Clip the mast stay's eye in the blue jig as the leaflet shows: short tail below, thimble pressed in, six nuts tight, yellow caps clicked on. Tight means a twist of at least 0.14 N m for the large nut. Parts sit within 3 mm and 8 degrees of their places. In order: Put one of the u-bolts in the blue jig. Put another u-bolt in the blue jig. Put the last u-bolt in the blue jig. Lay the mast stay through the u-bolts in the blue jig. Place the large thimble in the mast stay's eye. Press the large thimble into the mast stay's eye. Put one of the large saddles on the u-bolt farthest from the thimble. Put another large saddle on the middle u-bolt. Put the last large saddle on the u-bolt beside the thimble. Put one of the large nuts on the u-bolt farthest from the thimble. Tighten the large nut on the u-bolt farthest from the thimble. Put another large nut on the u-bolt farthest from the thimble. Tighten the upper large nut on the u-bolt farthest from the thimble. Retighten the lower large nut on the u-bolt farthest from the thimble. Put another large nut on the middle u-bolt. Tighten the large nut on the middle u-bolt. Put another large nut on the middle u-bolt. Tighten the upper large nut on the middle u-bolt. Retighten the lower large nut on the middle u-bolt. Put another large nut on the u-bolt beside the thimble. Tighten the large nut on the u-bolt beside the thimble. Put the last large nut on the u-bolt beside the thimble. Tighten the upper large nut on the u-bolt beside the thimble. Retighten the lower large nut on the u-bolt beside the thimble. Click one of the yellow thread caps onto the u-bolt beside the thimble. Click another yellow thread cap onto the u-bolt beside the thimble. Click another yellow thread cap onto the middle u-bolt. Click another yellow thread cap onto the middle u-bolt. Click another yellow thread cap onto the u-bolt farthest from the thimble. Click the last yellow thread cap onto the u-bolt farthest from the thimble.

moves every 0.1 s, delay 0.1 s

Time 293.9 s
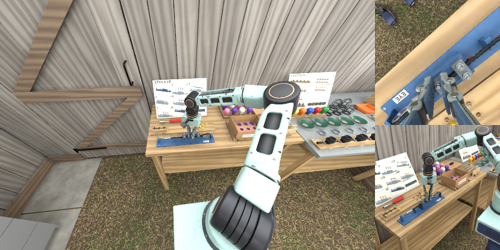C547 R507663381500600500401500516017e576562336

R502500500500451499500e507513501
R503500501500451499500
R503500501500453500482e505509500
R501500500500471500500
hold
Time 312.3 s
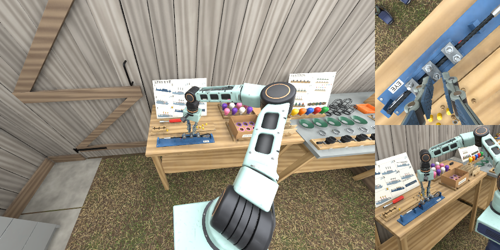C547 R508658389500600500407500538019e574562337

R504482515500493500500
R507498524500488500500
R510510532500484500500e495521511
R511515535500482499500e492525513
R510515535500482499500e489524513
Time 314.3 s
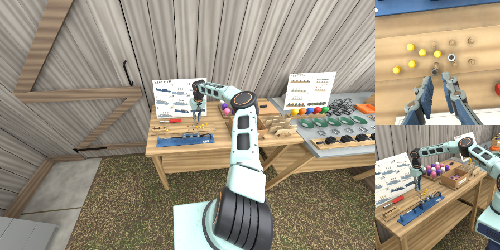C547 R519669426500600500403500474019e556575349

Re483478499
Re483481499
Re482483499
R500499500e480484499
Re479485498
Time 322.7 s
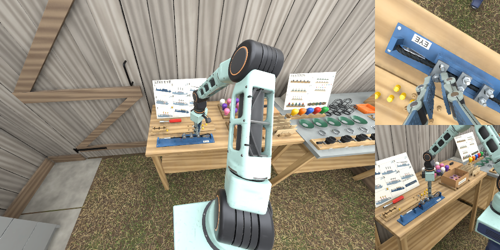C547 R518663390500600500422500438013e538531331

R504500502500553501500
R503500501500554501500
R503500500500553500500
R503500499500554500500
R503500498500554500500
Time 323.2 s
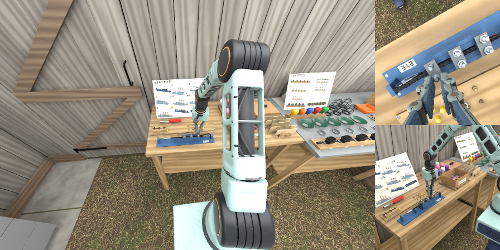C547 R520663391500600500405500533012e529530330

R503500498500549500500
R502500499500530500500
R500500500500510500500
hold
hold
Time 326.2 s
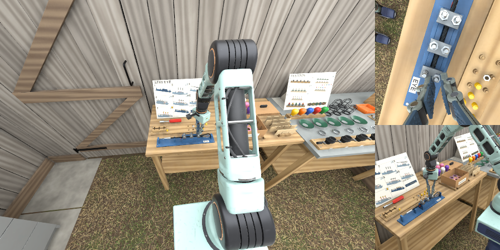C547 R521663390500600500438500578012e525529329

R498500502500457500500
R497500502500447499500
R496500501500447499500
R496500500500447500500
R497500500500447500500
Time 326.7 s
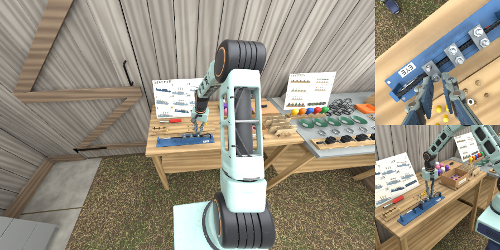C547 R519663391500600500400500508017e533530330

R497500499500446500500
R496500498500446500500
R497500497500448499500
R498500497500451499500e519504501
R499500498500469500500
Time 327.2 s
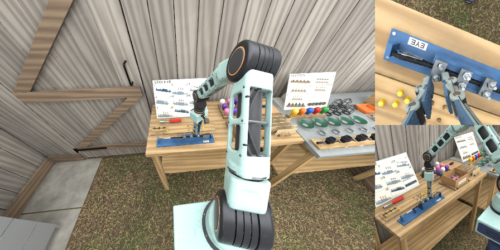C547 R518663390500600500433500426017e540532331

R500500500500494501491
R500500501500521501500
R502500503500543500500
R503500503500552500500
R503500502500553500500
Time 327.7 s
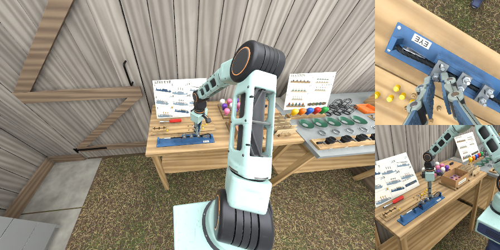C547 R518663390500600500429500430013e541532331

R503500501500554500500
R503499501500553500500
R503499500500552500500
R503500499500553501500
R503500498500553501500
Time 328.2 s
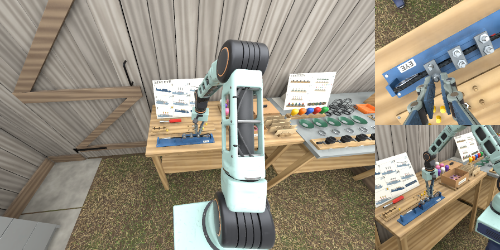C547 R520663391500600500403500523012e531530330

R503499498500550500500
R502499499500531499500
hold
R500500500500501500500
hold
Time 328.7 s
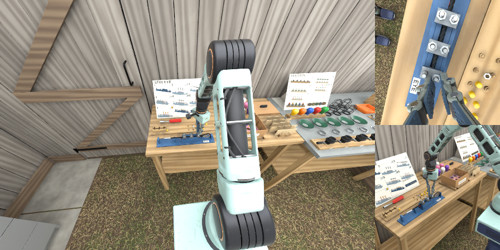C547 R521663390500600500439500579012e524530329

hold
R499499501500477500510
R498499502500455500506
R497499502500448500500
R496500501500447500500
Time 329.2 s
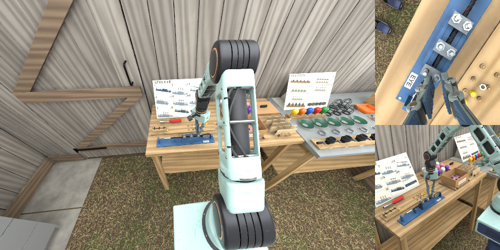C547 R520663391500600500411500546018e529530330

R496500500500447499500e520503502
R497500500500447499500e520503502
R497500499500447500500
R497501498500447500500
R497501497500446500500
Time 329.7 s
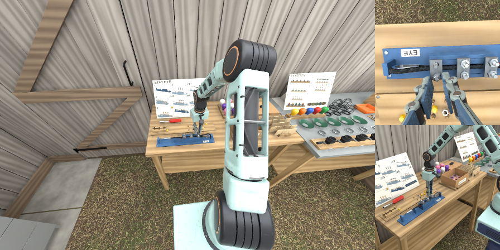C547 R518663391500600500414500449018e539531331

R498500497500451500500
R499499498500469500500
R500500500500494500491
R500501501500521500500
R501501502500543500500
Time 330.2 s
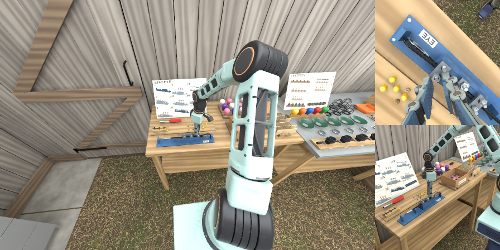C547 R518663390500600500450500413015e542532331

R502500503500553500500
R503500503500553501500
R504500502500554501494
R504500501500553500500
R504500500500553500500
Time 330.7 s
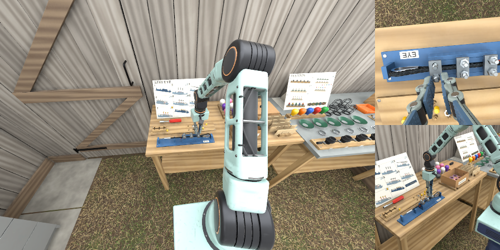C547 R519663391499600500400499494014e533530330

R503500499500553500500
R503500498500553500500
R503500498500550500500e487498497
R502500499500531500504
R500500500500506500510
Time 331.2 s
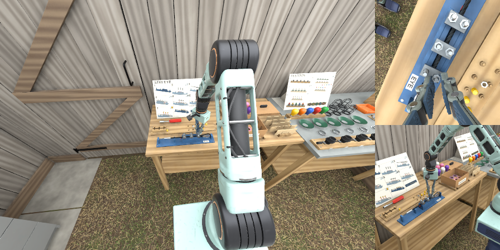C547 R521663390500600500436500577013e526529329

R499500501500479500504
R498500502500457499500
R497500502500447499500
R496500501500447500500
R496500501500446500500
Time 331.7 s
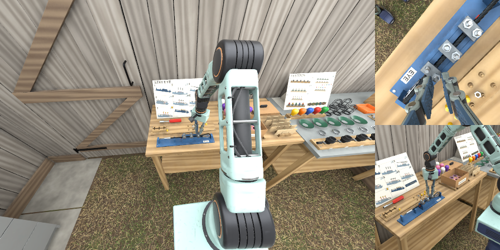C547 R520663391500600500404500528018e532530330

R497499500500446500500
R497500499500447499500
R497500498500448499500
R496500497500447500500
R497500497500450500500
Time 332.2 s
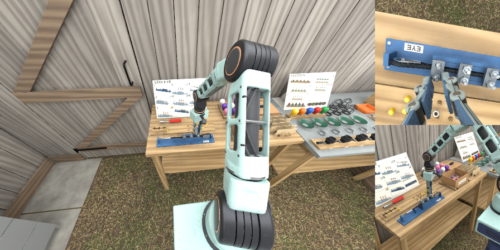C547 R518663390500600500426500433018e541532331

R499500498500470500500
R500500500500493500491
R501500501500521500500
R501500502500542501500
R502500503500552501500e487498500
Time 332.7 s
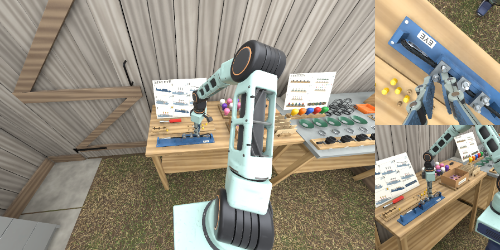C547 R518663390500600500443500418014e541532331

R503500502500554500494
R503500502500554500500
R503500501500554500500
R503500500500553501500
R504500499500554501500
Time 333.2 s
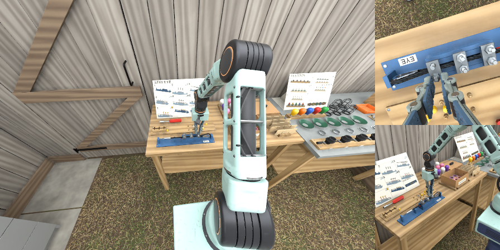C547 R519663391500600500401500513014e531530330

R503500498500553500500
R503500498500549500500
R502500499500531500500
R501500500500510500500
hold
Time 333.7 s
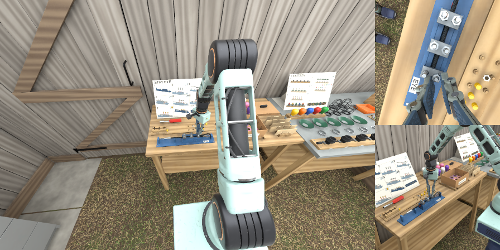C547 R521663390500600500439500579014e525529329

hold
hold
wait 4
R499500502500478499510
R498500503500455499504
R497500502500446500500
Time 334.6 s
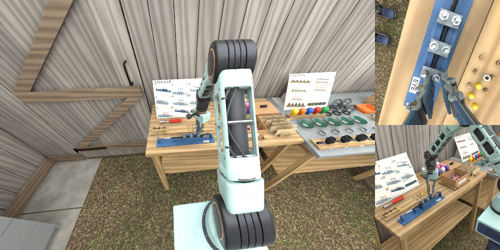C547 R521663391500600500423500564020e528530330

R497500501500446500500
R497500500501447500500e520502502
R496500499500447500500
R496500498500447499500
R496500498500447499500
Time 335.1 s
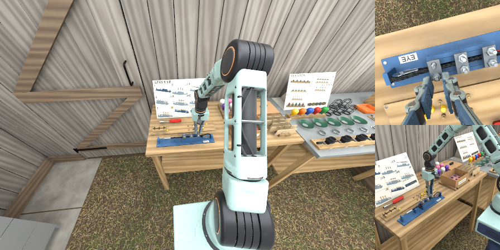C547 R519663391500600500405500468018e537531331

R497500498500447500500
R498500498500450500500
R499500498500469500500
R499500499500494500491
R501500501500521500500
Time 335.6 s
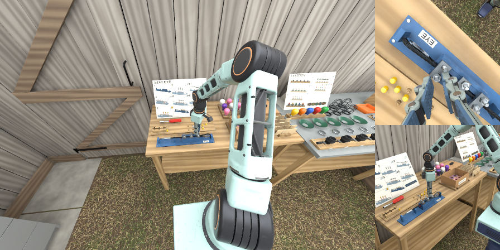C547 R518663390500600500455500411018e543532331

R502500503500543501500
R503500503500553501500e486498499
R503500503500554500500
R503500502500553500494
R503501501500553500500
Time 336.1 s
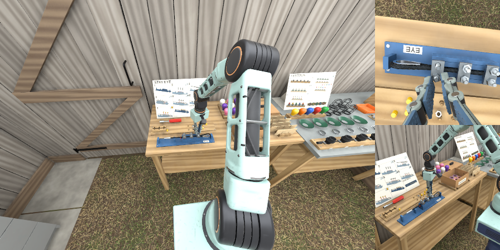C547 R519663391500600500407500464014e537531331

R504501500500553500500
R504500500500554500500
R503501499501553500500
R503501499501548500500
R502500499500530500500
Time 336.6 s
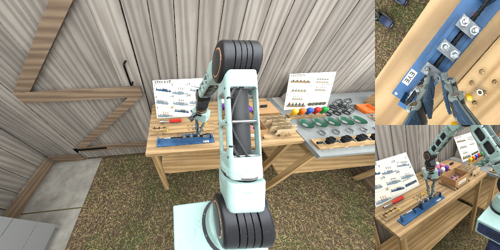C546 R521663390500600500426500567014e526529329

R500500500500507500510
R499500502500479499504
R498500502500457499500e516501503
R497501502500448500500
R497500501500447500500
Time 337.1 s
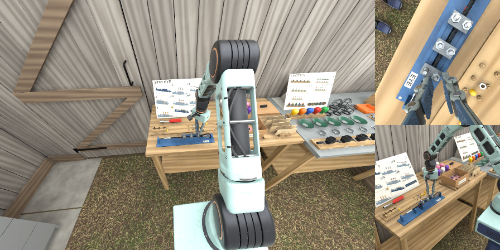C547 R520663391500600500411500546018e530530330

R496500500500447500500
R496500499500447500500
R497500499500447499500
R497500498500446499500
R496500497500447500500
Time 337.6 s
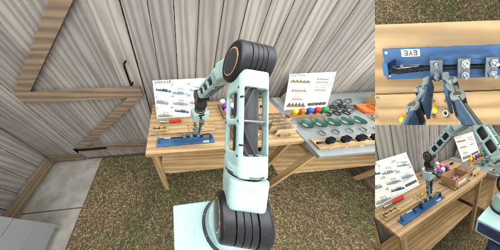C547 R518663391500600500414500449018e539532331

R498500497500451500500
R499500498500470500500
R499500500500493500491
R500500502500521500500
R502500503500543501500
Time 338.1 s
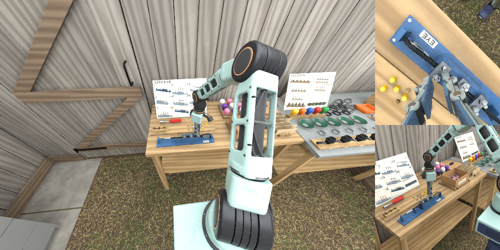C547 R518663390500600500451500413015e542532331

R503500503500553501500
R503500502500554500500e486497499
R503500502500553500494
R504500501500554500500
R504500500500554500500
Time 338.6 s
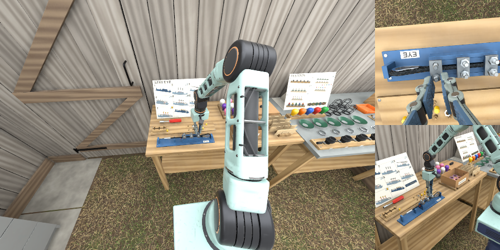C547 R519663391500600500402500482014e536531331

R503500499500553500500
R503500499500553500500
R503500498500549500500
R502500499501531500500
hold
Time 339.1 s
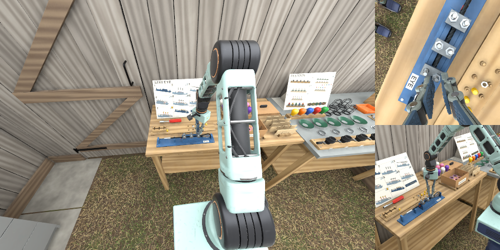C547 R521663390500600500436500577014e526529329

hold
hold
R499500502500478500510
R497500503500455499504
R497500502500447499500
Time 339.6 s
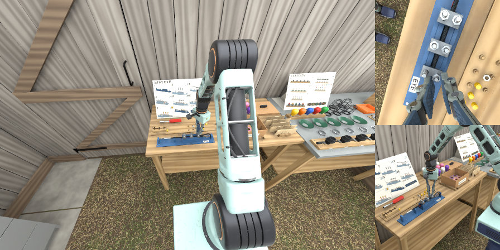C547 R521663390500600500429500571014e527530330

R496500501500446500500
R497500500500446500500
R497500499500447500500
R496500498500447500500
R496500498500447499500
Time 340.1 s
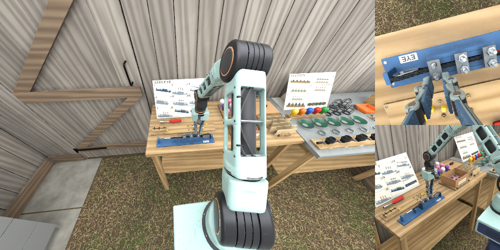C547 R519663391500600500405500468018e537531331

R497500497500446499500e520505501
R497500497500450500500
R500500499500470500500
R500500500500493500491
R500501501500521501500
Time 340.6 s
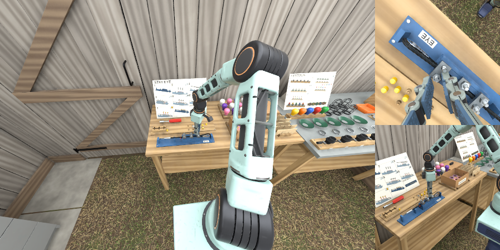C547 R518662390500600500455500411018e544532331

R501500502500543501500
R502500503500552500500
R503500503500553500500
R503500502500553501496
R504500501500554501504
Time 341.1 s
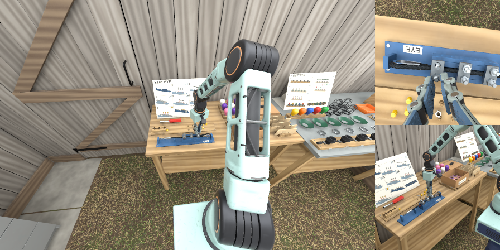C547 R519663391500600500407500463013e537531331

R504500500500552500500
R503500500500553499500
R503500499500553500500
R503500499500548500500
R502500499501531500500
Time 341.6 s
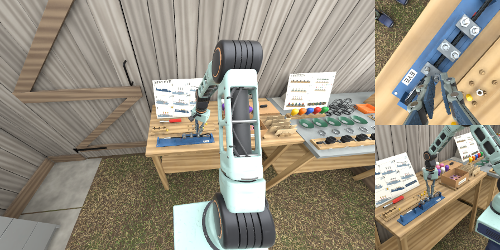C547 R521663390500600500426500567012e526530329

R501500500501508499510
R499500502500479499505
R498500503500457500500
R497501502500448500500
R497500501500446499500e520502503
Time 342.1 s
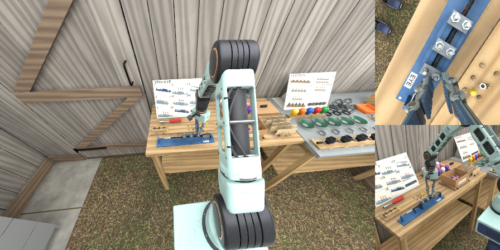C547 R520663391500600500412500547018e530530330

R496500500500446499500
R497500499500448500500
R496500498500447500500
R496500498500446500500
R497500498500446499500
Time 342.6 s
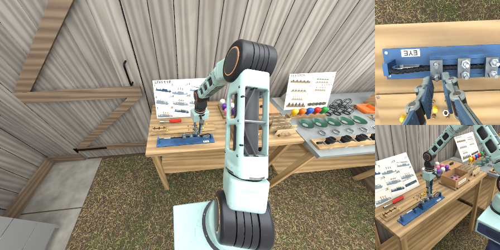C547 R519663391500600500409500459018e538531331

R498500498500450499500
R499500498500470500500
R500500499500494500491
R501500501500521500500
R501500502500543501500
